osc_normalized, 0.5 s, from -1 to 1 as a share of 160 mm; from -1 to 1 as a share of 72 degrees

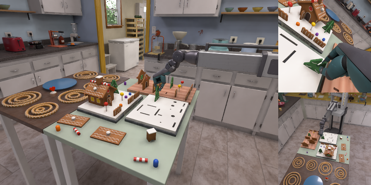R 832 209 78, -5 1 -100, 95 31 -4, 0, tips 15 39 122, 16 61 122, 7 33 70, -8 28 65, -17 31 57. Base. Camera 272 908 452, 66 -63 -41, -69 -73 1

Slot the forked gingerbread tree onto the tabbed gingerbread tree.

[0.002, 0.001, 0.004, 0.000, 0.000, 0.000, 0.86, -0.001, -0.053, 0.000, -0.006, 0.023, 0.002, -0.001, 0.010, 0.061, -0.006, 0.015, 0.064, -0.007, 0.000, 0.061, 0.000, 0.000, 0.000]
